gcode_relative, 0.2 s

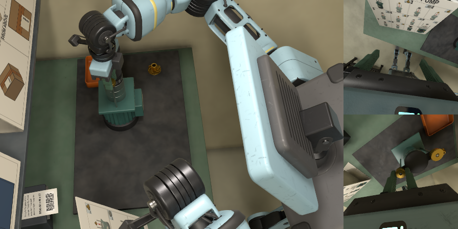R 516 -414 265, -1 0 -100, -41 -91 0, 25. L 442 122 460, 0 0 -100, 0 -100 0, 110. Base. Camera 488 421 1337, -9 -54 -84, -98 22 -4

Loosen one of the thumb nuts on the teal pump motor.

T1 G91 G1 X-0.4 Y0.0 Z0.2 A0.0 B-0.1 C17.8 S38.5
